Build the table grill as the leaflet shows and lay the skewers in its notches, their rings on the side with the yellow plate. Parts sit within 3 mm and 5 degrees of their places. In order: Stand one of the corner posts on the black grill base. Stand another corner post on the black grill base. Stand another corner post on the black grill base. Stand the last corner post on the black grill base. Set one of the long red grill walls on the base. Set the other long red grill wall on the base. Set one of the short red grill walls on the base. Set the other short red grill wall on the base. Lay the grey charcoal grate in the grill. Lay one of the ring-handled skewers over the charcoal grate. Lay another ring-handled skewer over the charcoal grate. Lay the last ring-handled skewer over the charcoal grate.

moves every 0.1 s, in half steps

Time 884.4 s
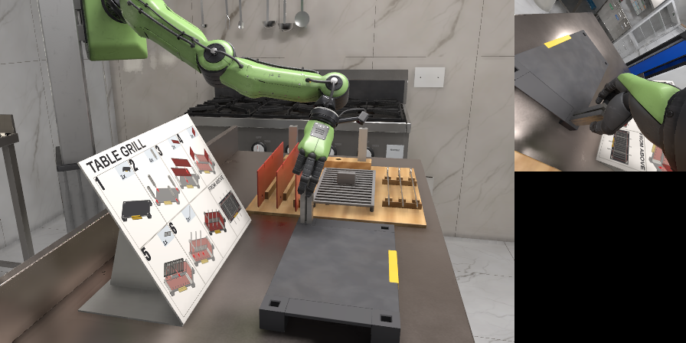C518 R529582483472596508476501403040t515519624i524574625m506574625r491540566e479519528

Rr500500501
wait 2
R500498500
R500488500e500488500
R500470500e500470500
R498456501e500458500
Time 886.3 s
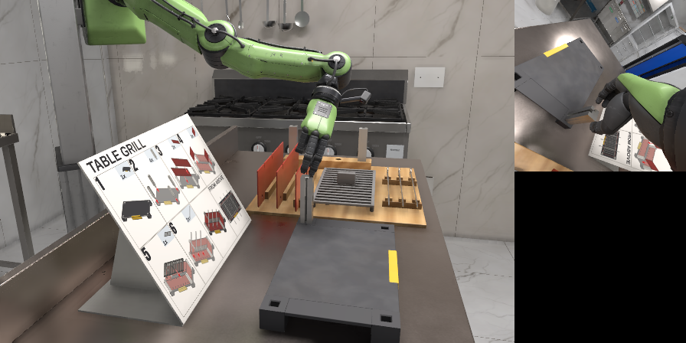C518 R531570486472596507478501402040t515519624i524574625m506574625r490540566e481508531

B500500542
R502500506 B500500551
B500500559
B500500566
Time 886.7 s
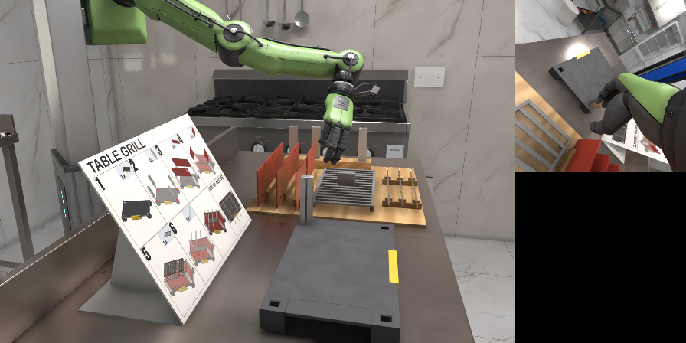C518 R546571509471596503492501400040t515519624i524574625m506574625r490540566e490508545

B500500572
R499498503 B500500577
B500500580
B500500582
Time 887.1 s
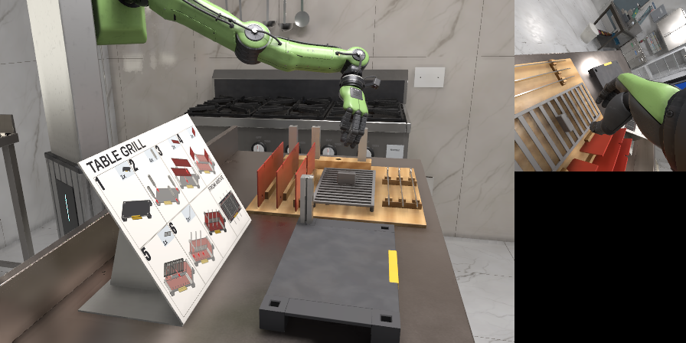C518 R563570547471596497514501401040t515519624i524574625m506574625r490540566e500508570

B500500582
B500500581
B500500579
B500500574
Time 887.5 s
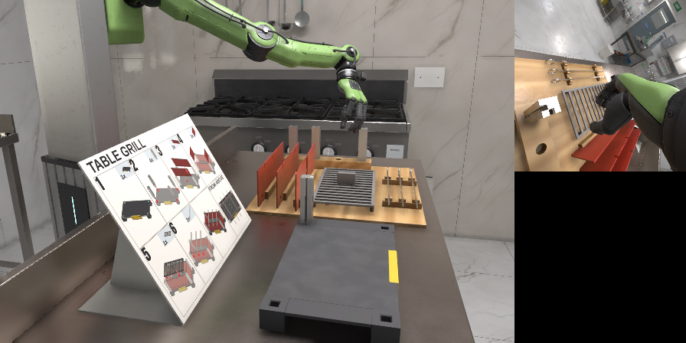C518 R570570585472596491535501406040t515519624i524574625m506574625r490540566e504508598

B500500568
B500500561
B500500553
R501500497 B500500543
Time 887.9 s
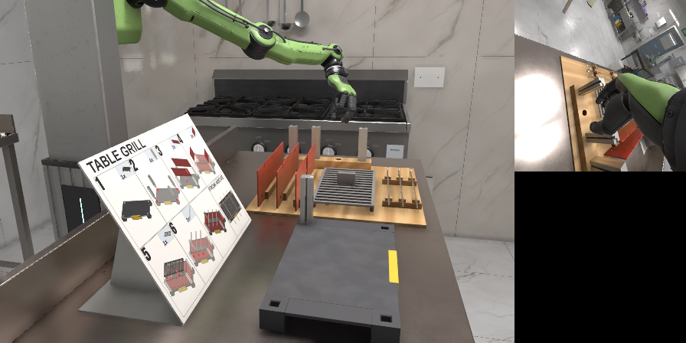C518 R570570622474596485552501415040t515519624i524574625m506574625r490540566e503508620

B500500533
B500500523
R501500497 B500500512
R502500496
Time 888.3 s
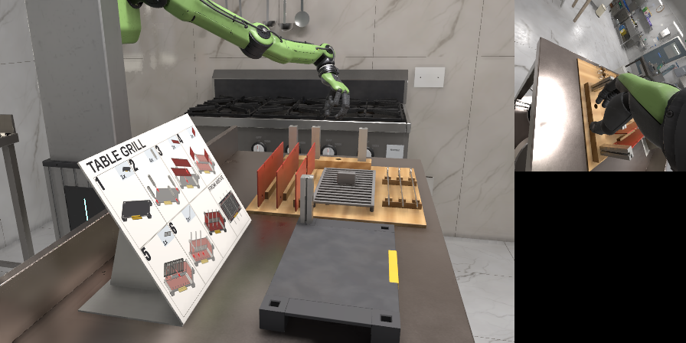C518 R568570638476596483560501420040t515519624i524574625m506574625r490540566e502508628

hold
hold
hold
hold
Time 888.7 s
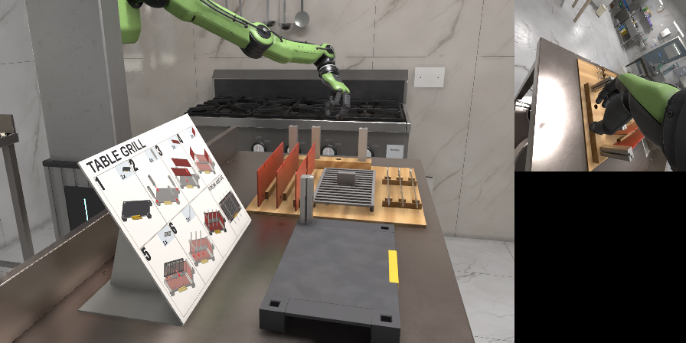C518 R568570638476596483560501420040t515519624i524574625m506574625r490540566e502508628

B499500500
B493500500
B482500500
B470500500
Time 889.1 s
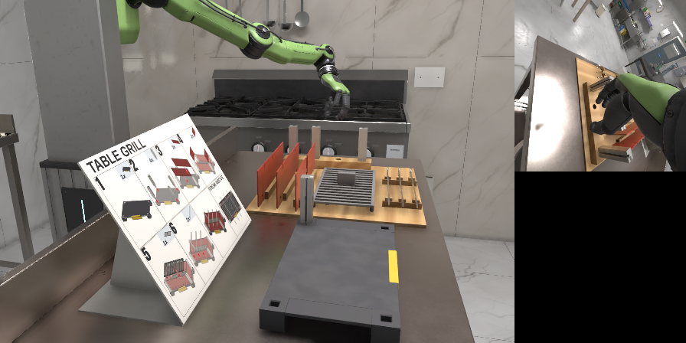C518 R567571634476595483560501420040t515519624i524574625m506574625r490540566e501508625

B459500500
B449500500
B442500500
B436500500
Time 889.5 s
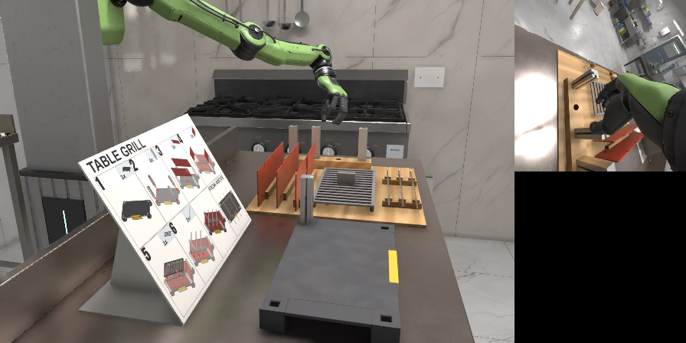C518 R561571612476596483560501420040t515519624i524574625m506574625r490540566e495508606

B433500500
B432500500
B434500500
B438500500
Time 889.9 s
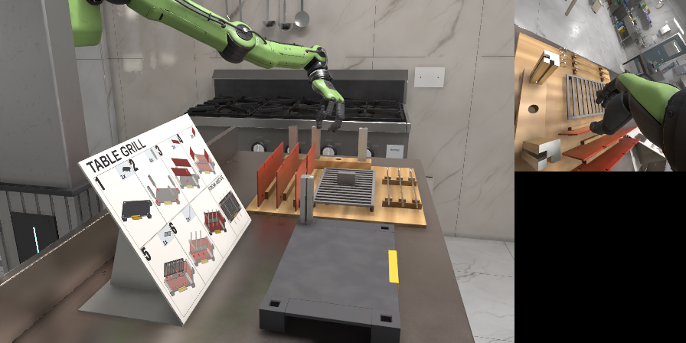C518 R553570584476596483560501420040t515519624i524574625m506574625r490540566e488508579

B444500500
B452500500
B462500500
B473500500
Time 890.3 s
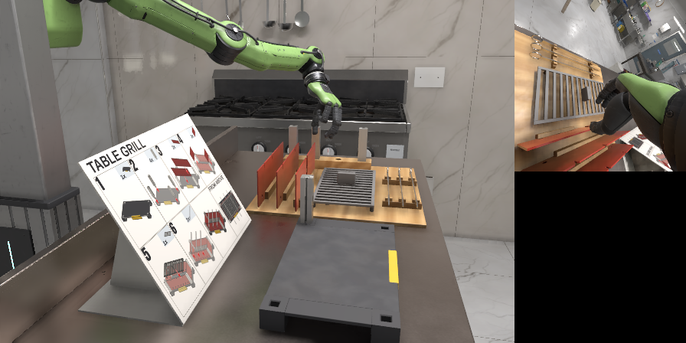C518 R548570566476596483560501420040t515519624i524574625m506574625r490540566e482508559

B485500500
B495500505
B500500518
B501500537
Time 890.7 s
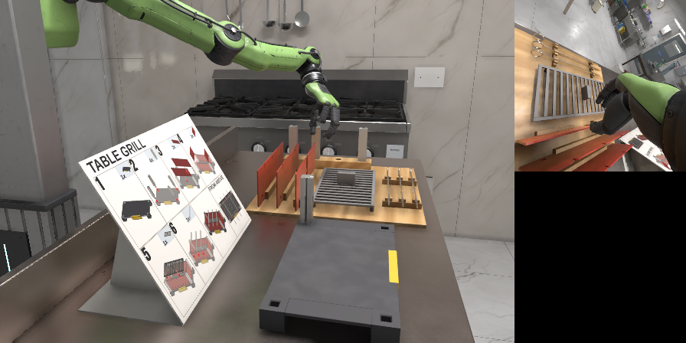C518 R546571570476596483562501422040t515519624i524574625m506574625r490540566e481508557

R496500505 B501500553
R495498503 B500500561
B500500559
B500500550
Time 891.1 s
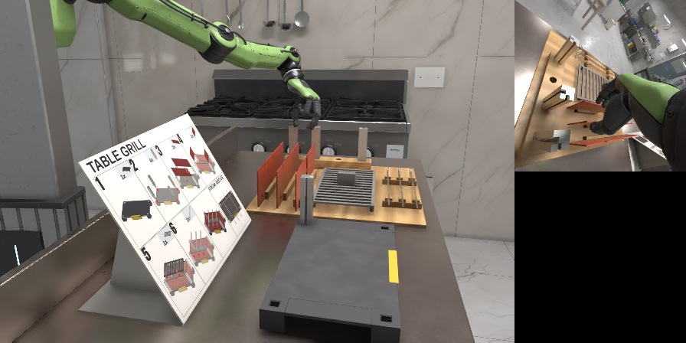C518 R536570601480596479574501433040t515519624i524574625m506574625r490540566e474508576

B500500534
R502500496
R504500495
hold
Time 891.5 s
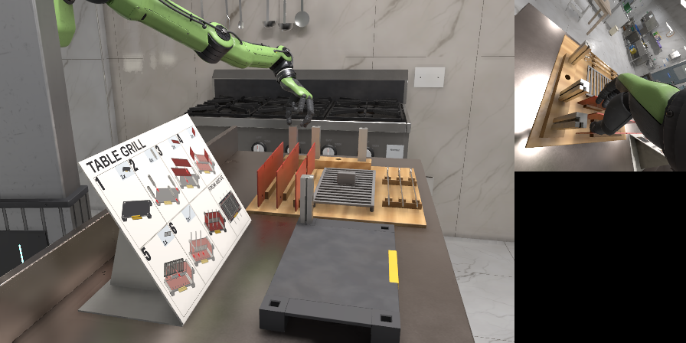C518 R533571608481596478577501436040t515519624i524574625m506574625r490540566e471508583

hold
hold
hold
hold
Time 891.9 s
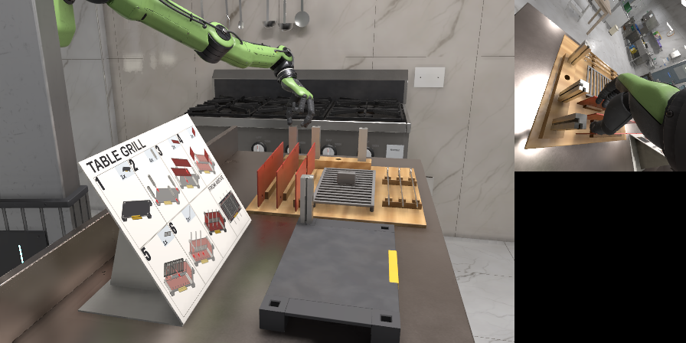C518 R534571607481596478577501436040t515519624i524574625m506574625r490540566e471508582

hold
R530486506503476501500
R561474513504454499500
R575466516503442498500
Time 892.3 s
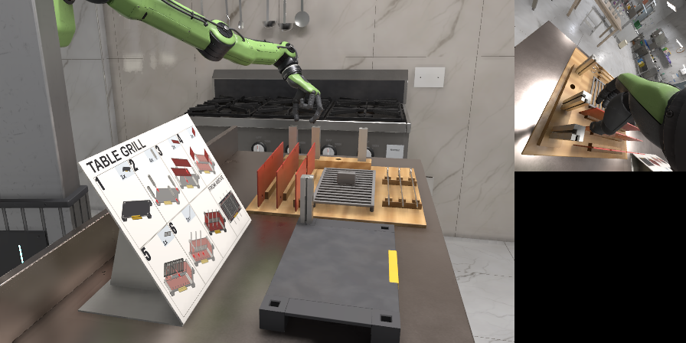C518 R542567609485596476589502454040t515519624i524574625m506574625r490540566e473506581

R569470517501446494500
R544480512499464496500
R519490507501484497500
hold
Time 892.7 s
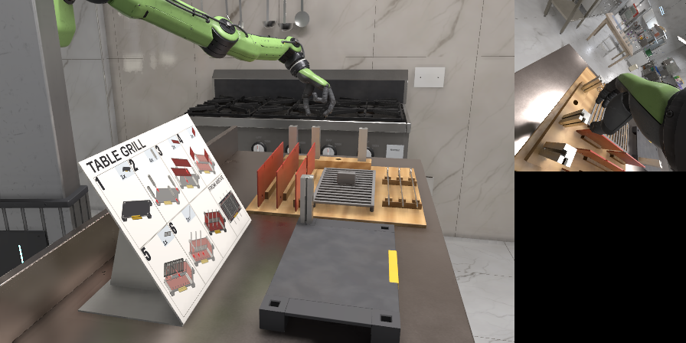C518 R550563611493596474597500474040t515519624i524574625m506574625r490540566e475504579

hold
R500500500500500500500
hold
R499502498
R497510499e500510500
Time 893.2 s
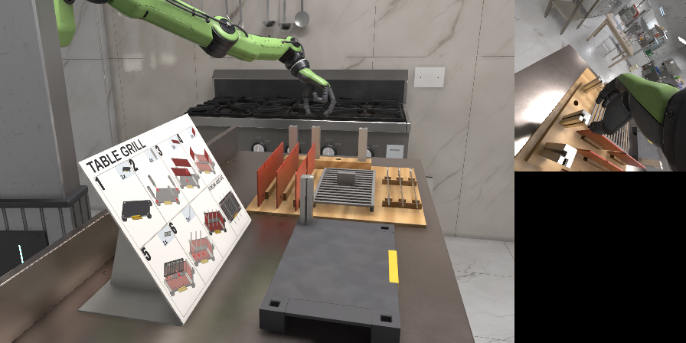C518 R550564611493596474597500474040t515519624i524574625m506574625r490540566e475504579

R498526501e500526500
R500542500e500540500
R500552500e498546501
R501552502e498546501
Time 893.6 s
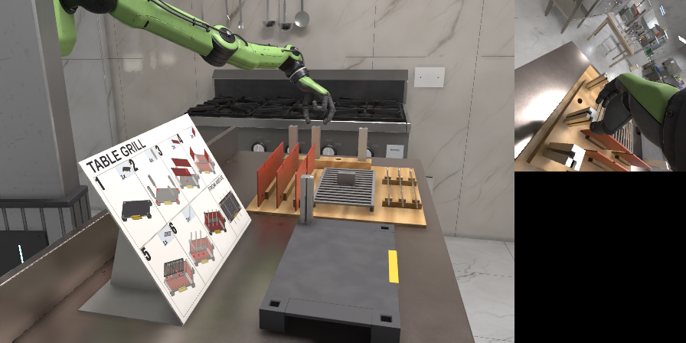C518 R550570611493596474597500474040t515519624i524574625m506574625r490540566e475511579

R500550500e498546501
R500540500e500544500
R498526501e502538499
R501510502e502518499
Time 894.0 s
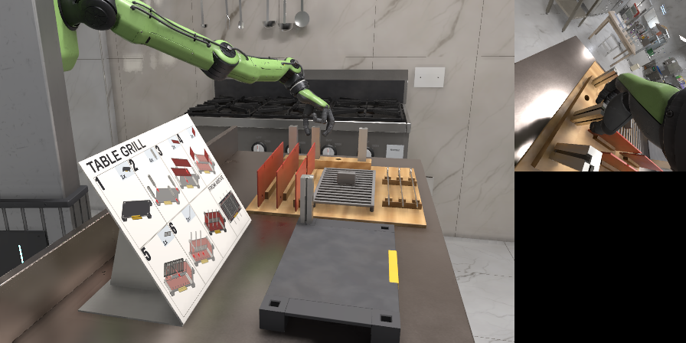C518 R550580611493596474597500474040t515519624i524574625m506574625r490540566e475521579

hold
hold
R497500499
hold
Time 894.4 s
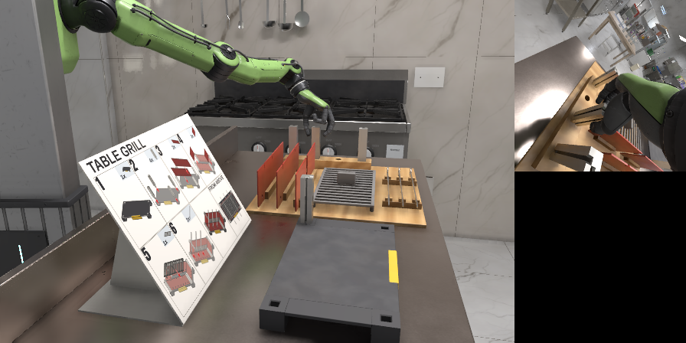C518 R550580611493596474597500474040t515519624i524574625m506574625r490540566e475521579

Rt500505500i500495500m500495500
hold
Rt500505500i500495500m500495500
Rt500505500i500495500m500495500
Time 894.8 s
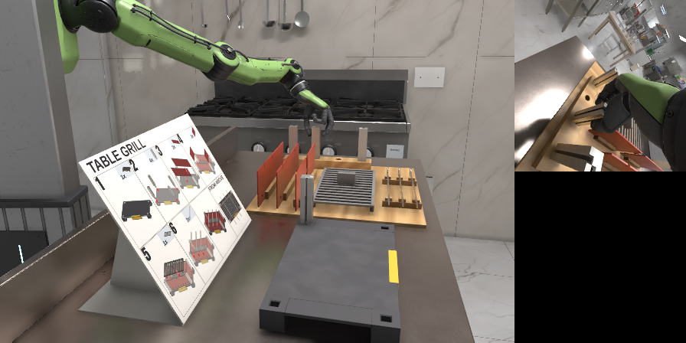C518 R550581611493596474597500474030t515524624i524569625m506569625r490540566e475521579

Rt500504500i500495500m500495500
Rt500504500i500495500m500495500
Rt500500499i500495500m500495500
Rt500502500i500499500m500499500
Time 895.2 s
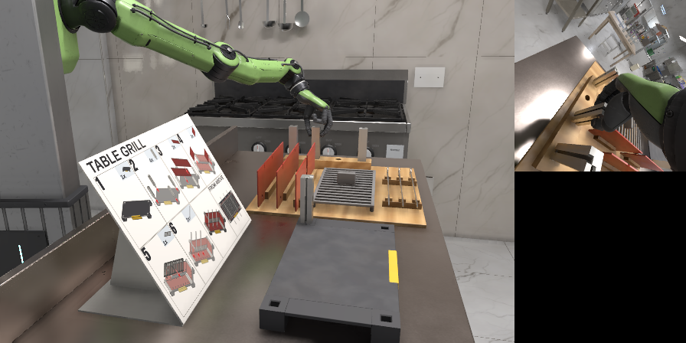C518 R550581611493596474597500474023t515526625i524564626m506564626r490540566e475521579

Rt501510498i499496499m500497498r500500499
Rt502519496i499494498m500494497r500500497
Rt502522493i499490497m500491496
Rr500500497
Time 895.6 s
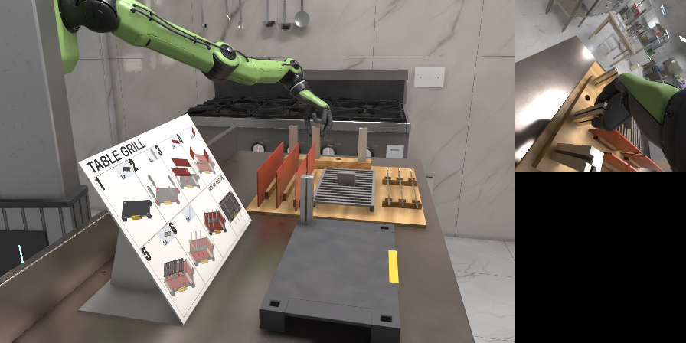C518 R550581611493596474597500474020t515528624i524564626m506564625r490540563e475521579

Ri498489496m499489496r500500497
hold
Rr500500497
Rt503521494i499489497m500490496
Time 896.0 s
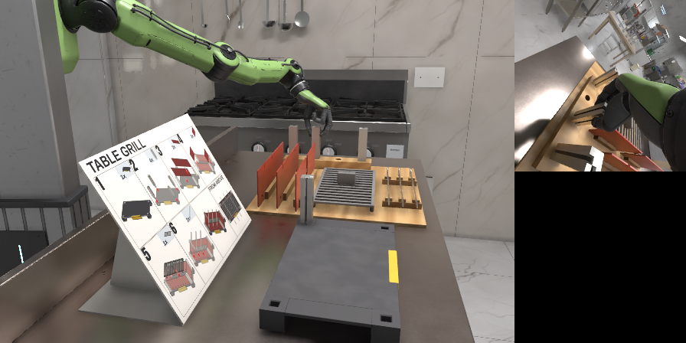C518 R550581611493596474597500474020t515528624i523563625m506563625r491540560e475521579

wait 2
Rt502521494
hold
Rt501521493
hold
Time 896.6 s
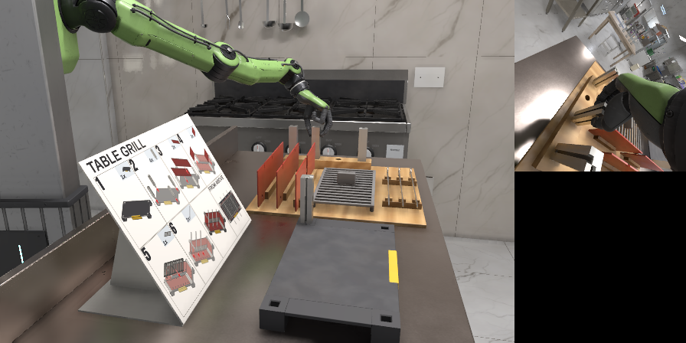C518 R550581611493596474597500474020t516528624i524563626m506563625r491540559e475521579

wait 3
R500498500
R500488500e500488500
R500470500e500470500
R499452498e500456500
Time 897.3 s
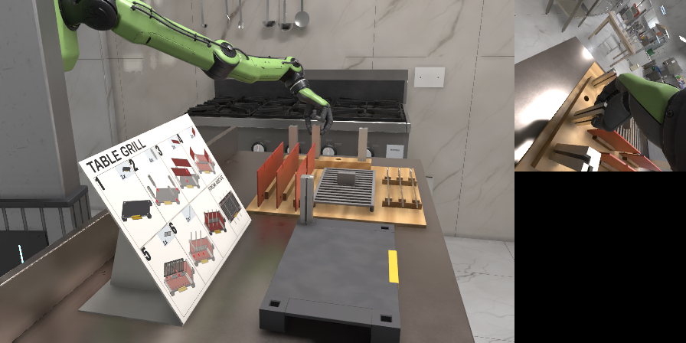C518 R550578611493596474597500474020t516528624i524564626m506563625r491540559e475519579

R497442499e502452499
R497440499e502452499
R497446499e502452499
R500452500e500454500
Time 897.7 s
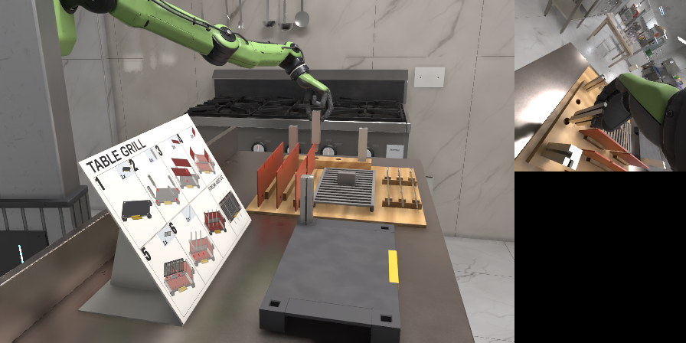C518 R550566611493596473597500474020t516528624i524564626m506563625r491540559e475508579

R499458498e498454501
R497468499e498462501
hold
hold
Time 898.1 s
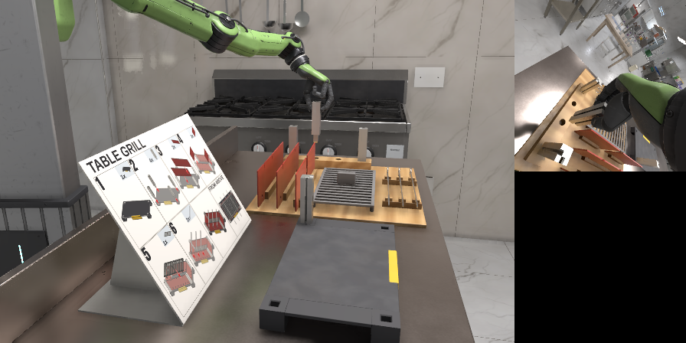C518 R550560611493596474597500474020t516528624i524564626m506563625r491540559e475501579

R500500500
hold
hold
B500500499
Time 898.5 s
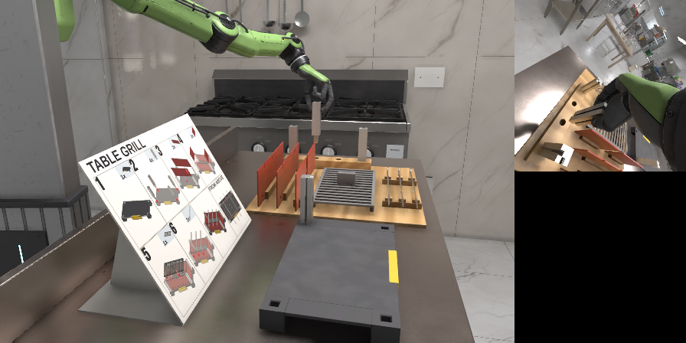C518 R550561611493596474597500474020t516528624i524564626m506563625r491540559e475501579

B500500495
B500500487
B500500477
R502498496 B500500468
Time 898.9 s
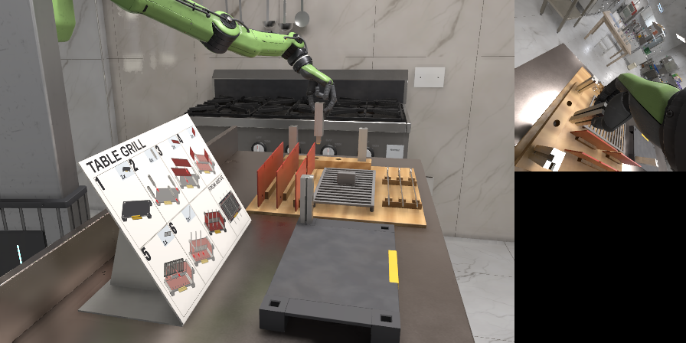C518 R552560605492596474596500471020t516528624i524564626m506563625r491540559e477501576

B500500459
B500500451
R499498498 B500500444
B500500438
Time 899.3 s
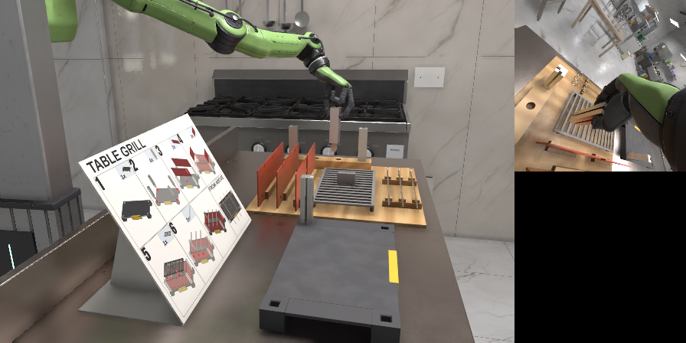C518 R561560578489596475591500458020t516528624i524564626m506563625r491540559e482501560

R499498498 B500500432
B500500426
B500500422
R499498498 B500500419
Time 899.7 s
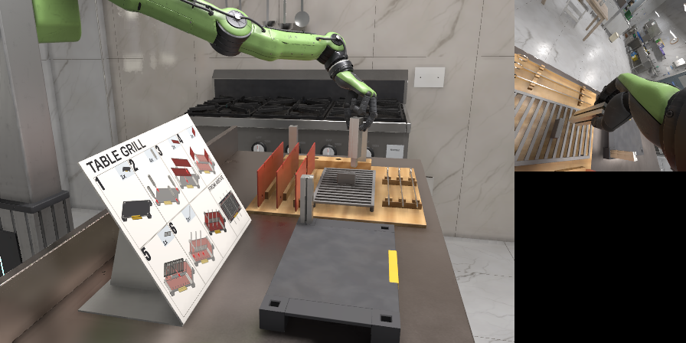C518 R567561535484596478580500440020t516528624i524564626m506563625r491540559e486501534

B500500417
R497496499 B500500415
B500500414
B500500415
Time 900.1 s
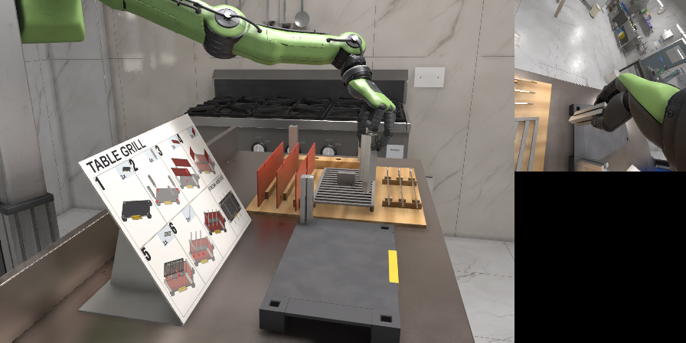C518 R563560485479596483563500422020t516528624i524564626m506563625r491540559e484501504

B500500417
B500500419
B500500423
B500500428
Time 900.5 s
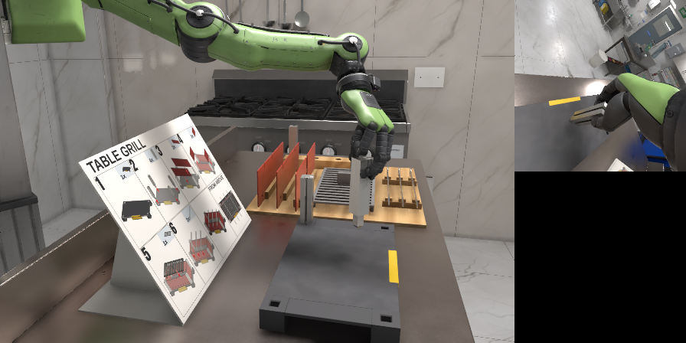C518 R547561439475596488543500410020t516528624i524564626m506563625r491540559e474501476

B500500434
R499498503 B500500439
B500500446
B500500454
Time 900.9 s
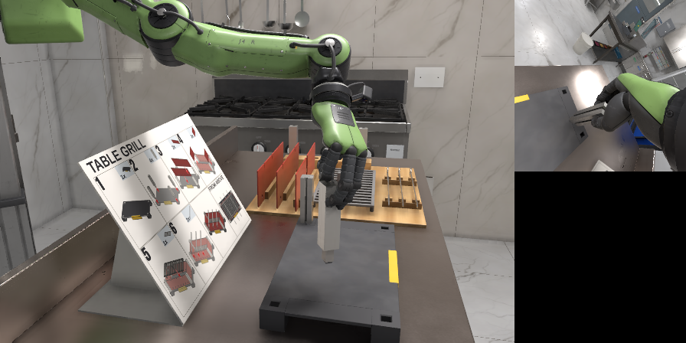C518 R527561408474596493526500403020t516528624i524564626m506563625r491540559e463501457

R501496504 B500500463
B500500472
B500500480
R501498504 B500500489
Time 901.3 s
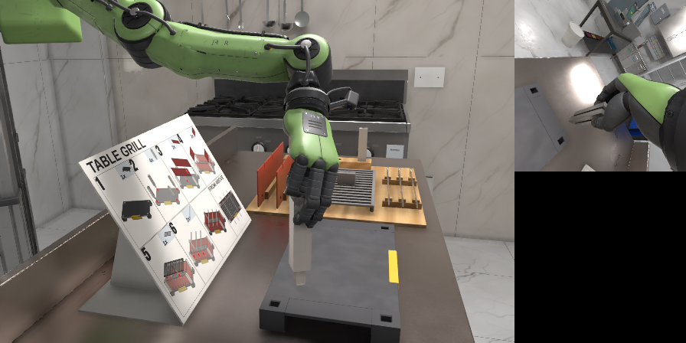C518 R516560394473596495517500401020t516528624i524564626m506563625r491540559e456501449

R501498504
hold
hold
hold
